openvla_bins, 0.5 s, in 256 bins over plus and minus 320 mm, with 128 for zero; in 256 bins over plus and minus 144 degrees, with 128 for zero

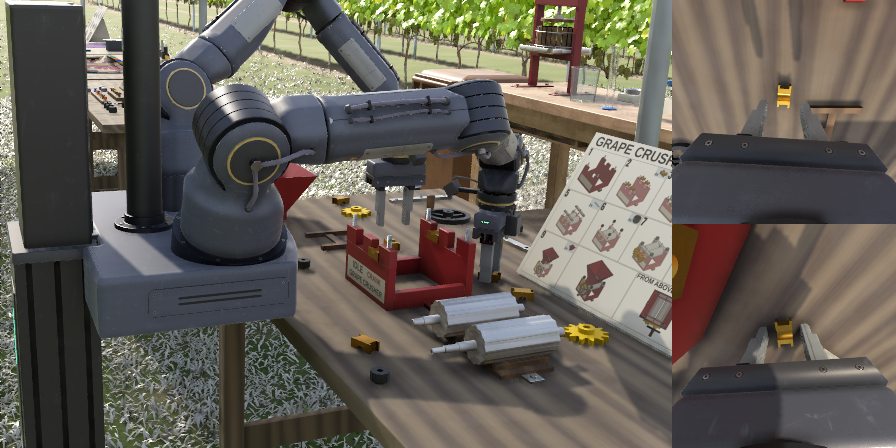R 282 87 1580, -4 96 27, 44 -22 87, 44. L 115 -10 1735, -4 96 27, -95 5 -31, 44. Base. Camera 519, 4 -96 -27

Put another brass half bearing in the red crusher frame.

128 128 128 128 128 128 0 128 128 128 128 128 128 103 128 128 128
